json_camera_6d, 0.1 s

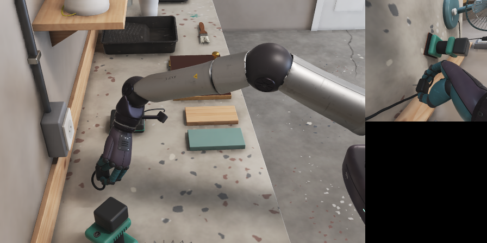R -205 131 1095, -61 53 58, 21 82 -53, 34, tips 15 22 124, 23 71 125, 6 71 125, -10 43 56, -22 42 51. Camera 875, 1 -79 -61
{"arm": {"position": [-0.205, 0.131, 1.095], "rotation": [0.761, 0.203, 0.616, 0.210, 0.821, -0.531], "gripper": 0.034, "thumb": [0.015, 0.022, 0.124], "index": [0.023, 0.071, 0.125], "middle": [0.006, 0.071, 0.125], "ring": [-0.010, 0.043, 0.056], "little": [-0.022, 0.042, 0.051]}}

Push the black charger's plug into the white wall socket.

{"arm": {"position": [-0.202, 0.107, 1.092], "rotation": [0.640, 0.027, 0.768, 0.270, 0.928, -0.258], "gripper": 0.019, "thumb": [0.017, 0.050, 0.115], "index": [0.022, 0.056, 0.122], "middle": [0.006, 0.058, 0.120], "ring": [-0.010, 0.043, 0.056], "little": [-0.021, 0.041, 0.052]}}
